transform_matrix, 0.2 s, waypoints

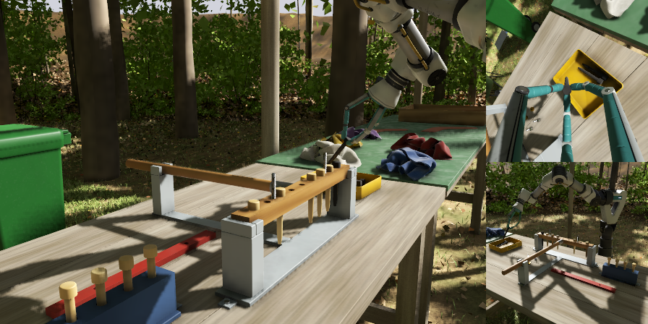R -35 -890 160, 34 -49 -80, -60 54 -59, 14, tips 0 -14 199, 12 7 199, -11 6 199. Base. Camera 636 206 369, -29 -93 -21, -95 30 -1
matrix: -0.725 -0.601 0.337 -0.035 -0.679 0.543 -0.494 -0.890 0.114 -0.587 -0.801 0.160; gripper: 0.014; thumb: 0.000 -0.014 0.199; index: 0.012 0.007 0.199; middle: -0.011 0.006 0.199
base: 0.000 0.000 0.000

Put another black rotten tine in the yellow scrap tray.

matrix: -0.740 -0.582 0.337 -0.042 -0.663 0.548 -0.510 -0.896 0.112 -0.601 -0.791 0.150; gripper: 0.000; thumb: 0.000 -0.001 0.194; index: -0.006 -0.004 0.192; middle: 0.007 -0.004 0.191
